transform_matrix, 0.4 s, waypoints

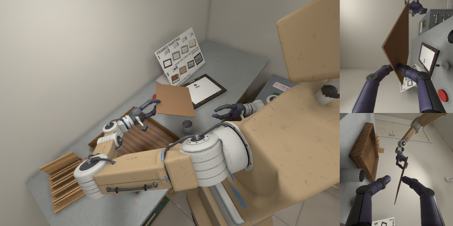R 315 27 205, 19 97 13, -7 -11 99, 24, tips 0 -21 146, 0 20 146. L 420 286 296, 29 -96 2, -3 -3 -100, 0, tips 0 8 144, 0 -5 146. Base. Camera -97 384 872, 60 -17 -78, -36 -93 -7
right matrix: -0.980 -0.072 0.185 0.315 0.193 -0.115 0.974 0.027 -0.049 0.991 0.126 0.205; gripper: 0.024; thumb: 0.000 -0.021 0.146; index: 0.000 0.020 0.146
left matrix: -0.956 -0.034 0.291 0.420 -0.291 -0.029 -0.956 0.286 0.041 -0.999 0.018 0.296; gripper: 0.000; thumb: 0.000 0.008 0.144; index: 0.000 -0.005 0.146
base: 0.000 0.000 0.000

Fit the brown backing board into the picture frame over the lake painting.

right matrix: -0.980 -0.073 0.185 0.315 0.192 -0.116 0.975 0.027 -0.050 0.991 0.128 0.205
left matrix: -0.998 0.000 0.062 0.406 -0.062 -0.008 -0.998 0.248 0.001 -1.000 0.008 0.251; thumb: 0.000 -0.018 0.127; index: 0.000 0.035 0.114
